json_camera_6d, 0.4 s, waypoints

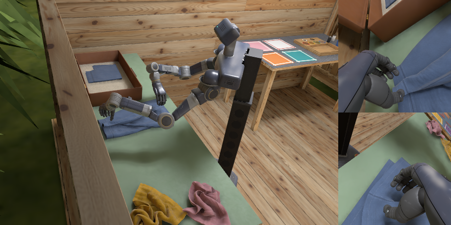R -58 -76 1999, -8 81 57, 52 53 -67, 40, tips 15 19 124, 21 74 126, 4 74 125, -13 75 122, -27 77 109. L -365 27 1786, -11 78 61, 52 57 -63, 31, tips 15 -25 124, 21 -70 125, 4 -71 125, -13 -70 122, -28 -72 110. Base. Camera 1165, 9 -81 -58
{"right": {"position": [-0.058, -0.076, 1.999], "rotation": [0.849, -0.243, 0.469, 0.522, 0.526, -0.672], "gripper": 0.040, "thumb": [0.015, 0.019, 0.124], "index": [0.021, 0.074, 0.126], "middle": [0.004, 0.074, 0.125], "ring": [-0.013, 0.075, 0.122], "little": [-0.027, 0.077, 0.109]}, "left": {"position": [-0.365, 0.027, 1.786], "rotation": [0.847, -0.249, 0.471, 0.520, 0.573, -0.633], "gripper": 0.031, "thumb": [0.015, -0.025, 0.124], "index": [0.021, -0.070, 0.125], "middle": [0.004, -0.071, 0.125], "ring": [-0.013, -0.070, 0.122], "little": [-0.028, -0.072, 0.110]}, "base": [0.000, 0.000, 0.000]}

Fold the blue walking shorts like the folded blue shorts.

{"right": {"position": [-0.062, -0.069, 2.001], "rotation": [0.830, -0.265, 0.491, 0.552, 0.517, -0.655], "gripper": 0.037, "thumb": [0.015, 0.021, 0.124], "index": [0.021, 0.074, 0.125], "middle": [0.004, 0.074, 0.125], "ring": [-0.013, 0.074, 0.122], "little": [-0.027, 0.076, 0.109]}, "left": {"position": [-0.365, 0.041, 1.781], "rotation": [0.865, -0.243, 0.440, 0.474, 0.685, -0.554], "gripper": 0.023, "thumb": [0.016, -0.032, 0.123], "index": [0.020, -0.064, 0.124], "middle": [0.004, -0.067, 0.125], "ring": [-0.013, -0.069, 0.121], "little": [-0.027, -0.072, 0.110]}, "base": [0.000, 0.000, 0.000]}
